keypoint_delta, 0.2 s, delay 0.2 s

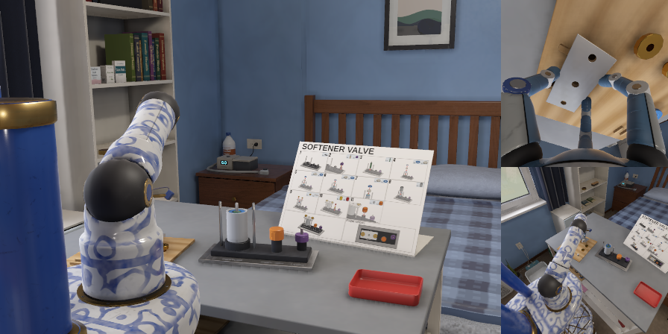R -326 478 1477, 0 100 0, -27 0 -96, 56, tips 0 -48 146, 24 18 145, -24 18 145. Base. Camera 510, 0 19 98, 100 2 0

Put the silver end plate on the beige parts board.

R499507499496500487504501516t500518497i496487496m504488497
